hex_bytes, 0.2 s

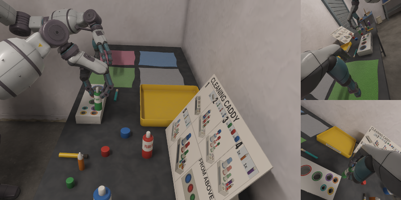R -177 454 752, 1 100 1, 100 -1 2, 20, tips 21 39 152, 30 78 154, 6 79 154. L -236 515 1189, 14 97 -22, -51 26 82, 119, tips 21 14 152, 30 -130 154, 6 -130 154. Base. Camera 611, 3 54 84, 100 -6 0

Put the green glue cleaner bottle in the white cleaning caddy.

9AA74D807800800800F57800800800800800800800800800800800800800800800000800800800800800800800800800800800800
